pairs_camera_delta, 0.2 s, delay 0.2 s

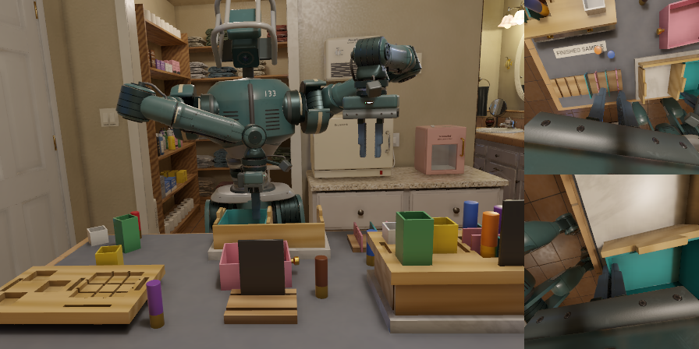R -15 106 1031, 4 98 19, -7 19 -98, 3. L 237 -50 844, 4 98 18, -90 -4 42, 20. Base. Camera 365, -4 -98 -18

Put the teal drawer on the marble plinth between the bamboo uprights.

R: position x=+0 y=+0 z=+0 grip=+12 | L: position x=+0 y=+0 z=+0 | base forward=+0 left=+0 turn_left=+0.0
